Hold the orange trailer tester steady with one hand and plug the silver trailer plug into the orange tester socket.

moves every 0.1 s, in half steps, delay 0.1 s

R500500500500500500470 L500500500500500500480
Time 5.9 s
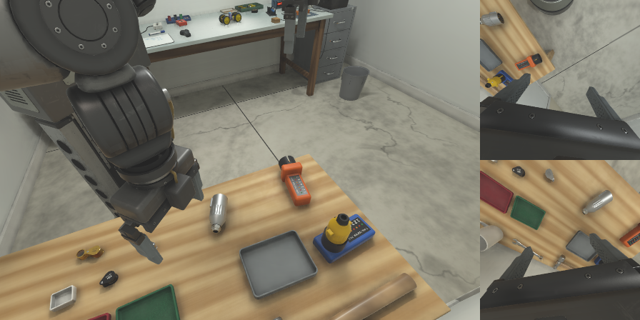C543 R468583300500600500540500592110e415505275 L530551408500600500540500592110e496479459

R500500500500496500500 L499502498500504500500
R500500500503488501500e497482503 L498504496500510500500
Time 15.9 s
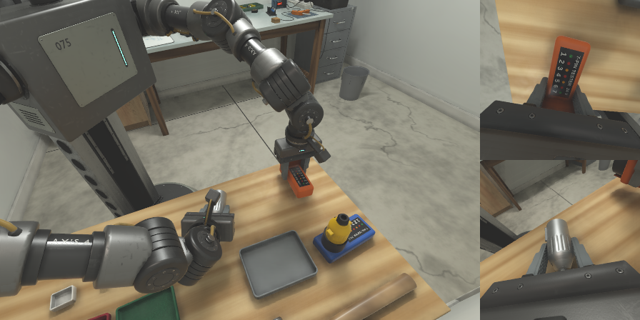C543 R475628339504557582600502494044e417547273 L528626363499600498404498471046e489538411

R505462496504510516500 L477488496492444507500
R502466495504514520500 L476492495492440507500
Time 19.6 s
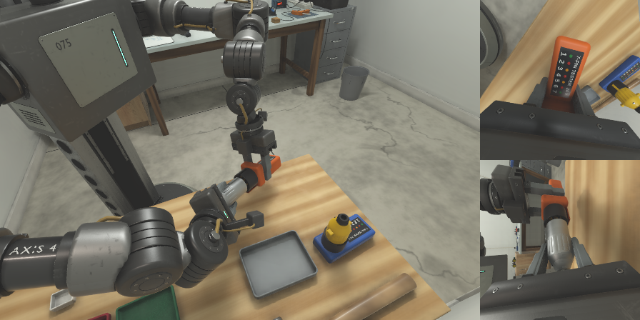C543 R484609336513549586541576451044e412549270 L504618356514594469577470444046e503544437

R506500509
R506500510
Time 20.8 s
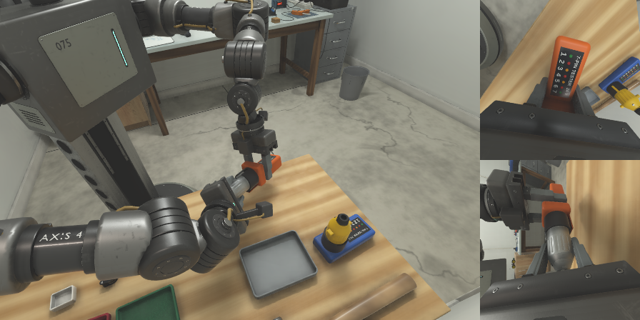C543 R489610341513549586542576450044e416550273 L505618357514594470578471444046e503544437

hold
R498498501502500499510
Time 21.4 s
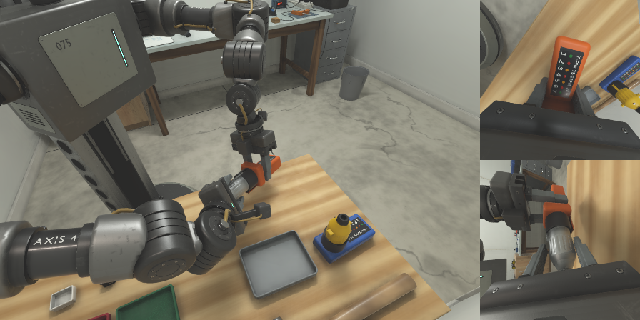C543 R488610340515548587542576451052e415551272 L504618356514594470577470444046e503544436

R486496482512524476500e424532462
R481494475517532467500
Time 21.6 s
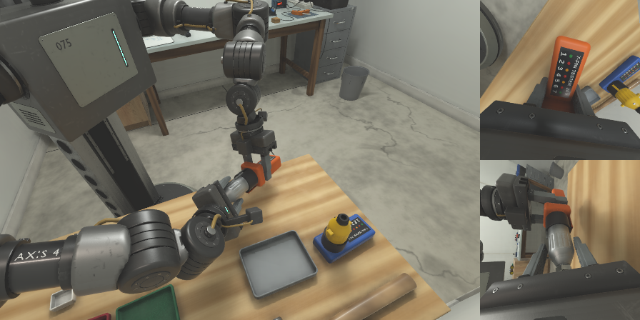C543 R487610339524544587545574450052e410553269 L504618356514594470577470444046e503544436

R479492470519536462500
R479490470515536463500
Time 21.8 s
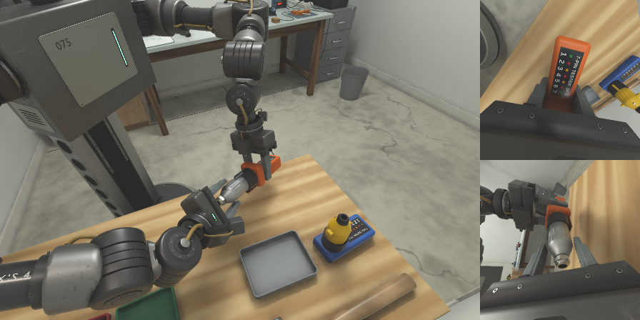C543 R485609336540535585547572449052e400558265 L504618356514594470577470444046e503544436

R483490474514530471500
R489494483511522478500
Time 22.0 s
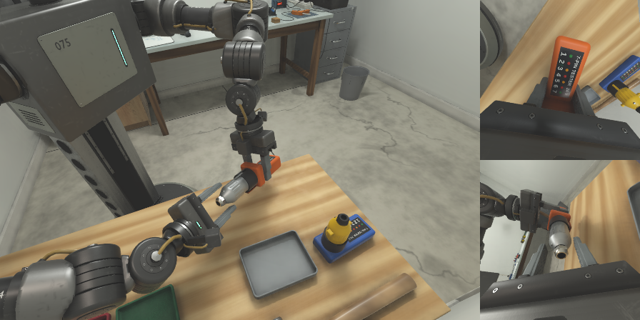C543 R483608333553525581550568446052e389563262 L504618356515594470577470444046e503544436

R494496490507514484500
R496498495503506492500
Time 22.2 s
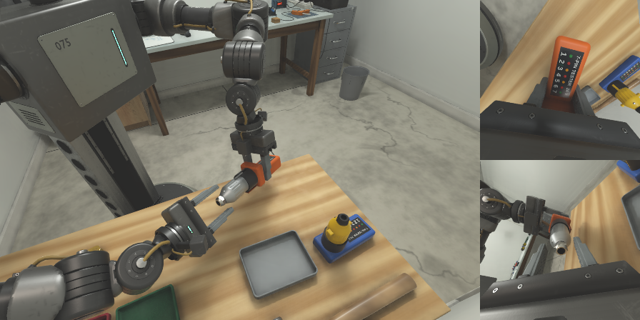C543 R482607332560518578551567445052e383567261 L504618356515594470577470444046e503544436

hold
R498498501502500499500
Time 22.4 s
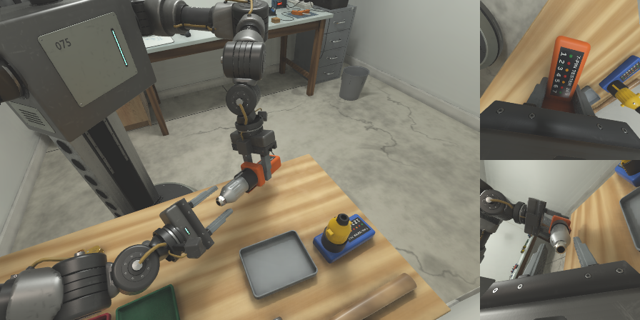C543 R482607331562516577551566445052e382568261 L504618356515594470577470444046e503544436

hold
hold
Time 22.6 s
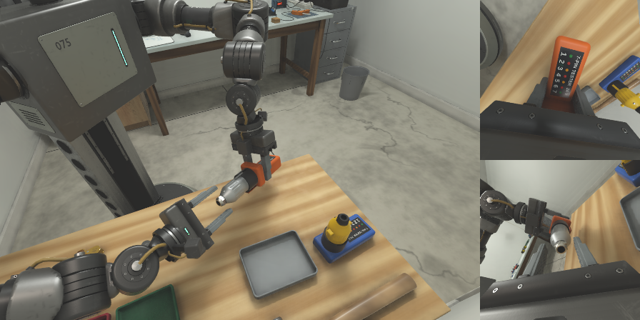C543 R482607331562516577551566445052e381568261 L504618356515594470577470444046e503544436

R501500502500500500460
R501500502500500500460
R500500500500500500460
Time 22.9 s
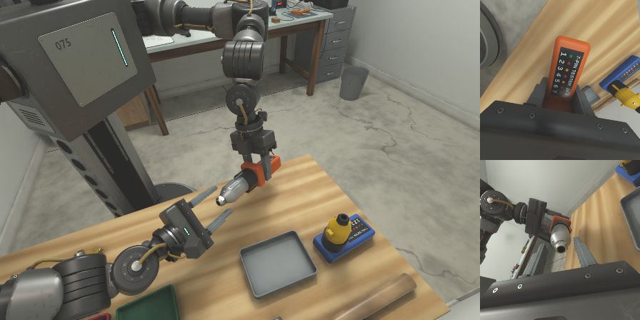C543 R482607331562515577551566445052e381568261 L504618356515594470577470444046e503544436

R498500501500500500460
hold
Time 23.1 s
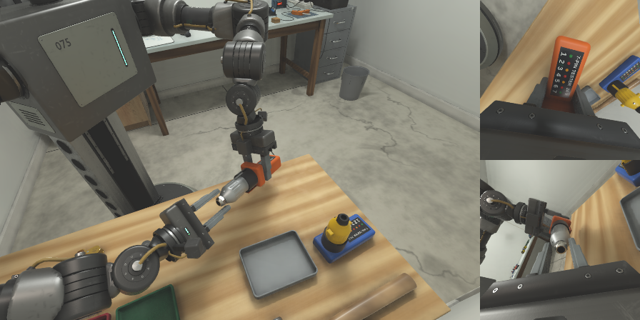C543 R482607331562515577551566445027e381568261 L504618356514594470577470444046e503544436

hold
hold
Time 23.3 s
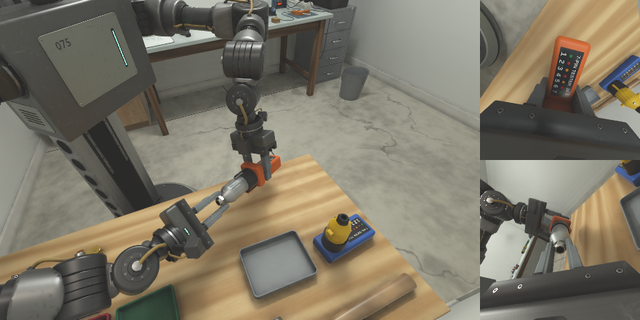C543 R482607331562515577551566445023e381568261 L504618356514594470577470444046e503544436

hold
R500498500
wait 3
R502500506 L497496499
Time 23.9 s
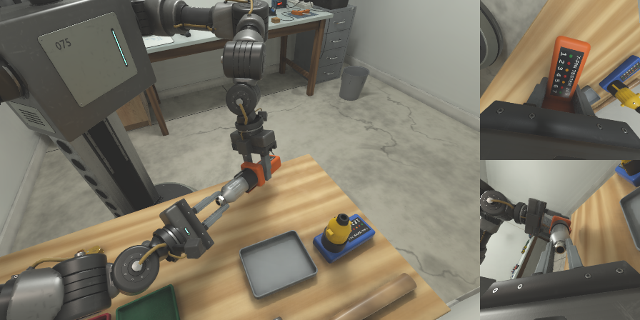C543 R482607331562515577551566445023e381568261 L504618356514594470577470444046e503544436

R506502509 L497496497
R507502512 L493496494
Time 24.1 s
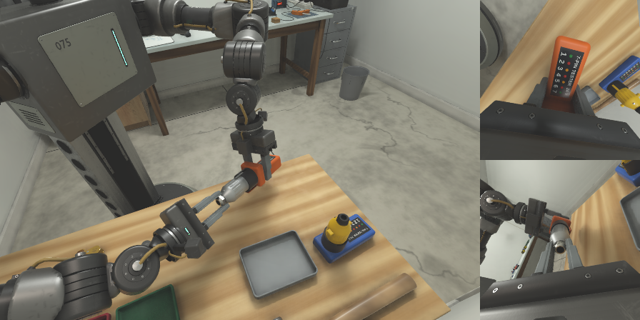C543 R482607331562515577551566446023e382568261 L505618356515594470577470444046e503544436

R511502515 L489496489
R512500519 L488494486
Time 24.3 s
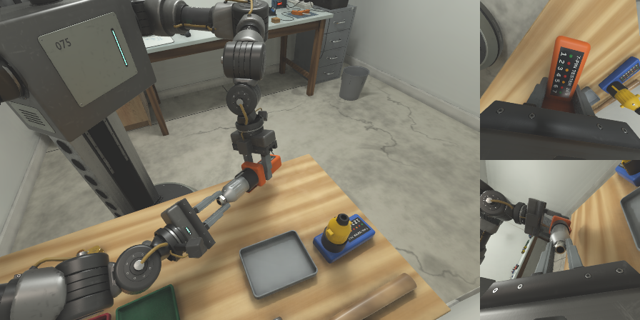C543 R482608332562515577551567445023e382569262 L505619357515594470577470444046e503544436

R513500521 L485492485
R513500521 L485492485
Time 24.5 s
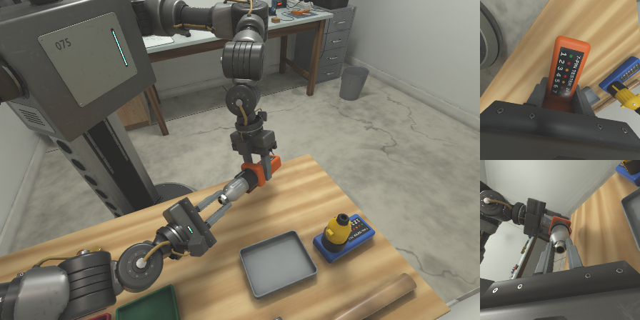C543 R483608332562516577551566445023e383569262 L505619356515594471577470444046e503544436

R514502524 L484492483
R517502526 L481492480
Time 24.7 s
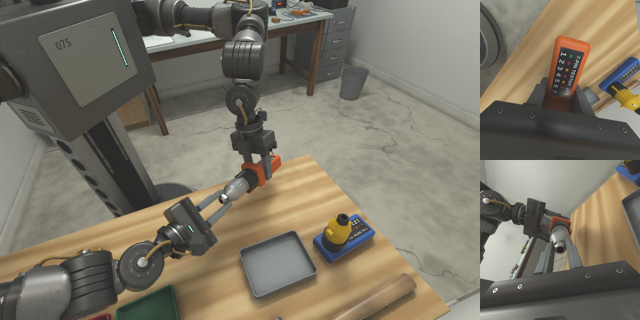C543 R483608333562516577551566445023e383569262 L505618357515594471577470444046e503544436

R518502529 L478492477
R519502531 L476490473
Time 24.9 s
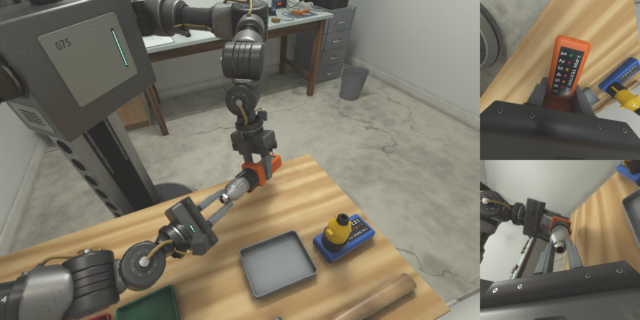C543 R484608333562516577551567445023e384569262 L505619357516595471578470444046e503544436

R521502535 L473490470
L473488470
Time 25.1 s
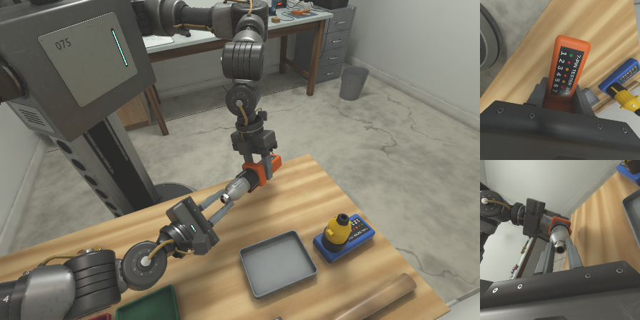C543 R484608333562516577551567445023e384570262 L505619357516595472578470444046e503544435

hold
hold
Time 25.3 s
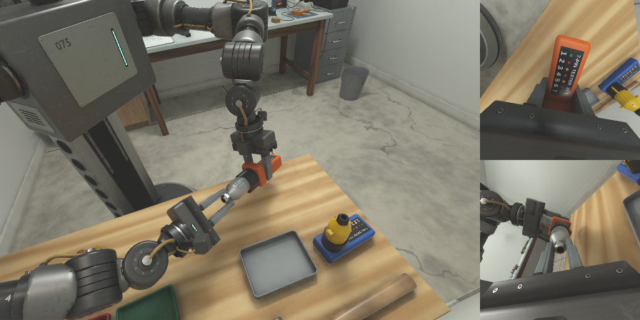C543 R485608334562516577551567445023e385570263 L505619357516595472578470444046e503544435

hold
R512500525 L478490477
R508498520 L482492483
R504498516 L487494488
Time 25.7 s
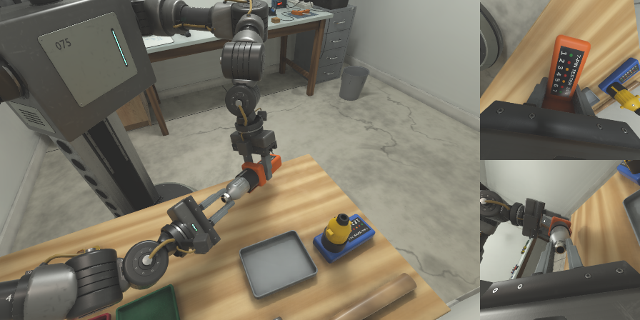C543 R485608334562516577551567445023e385570263 L505619357516595472578470444046e503544435

R501498508 L493494494
R497498503 L497496499
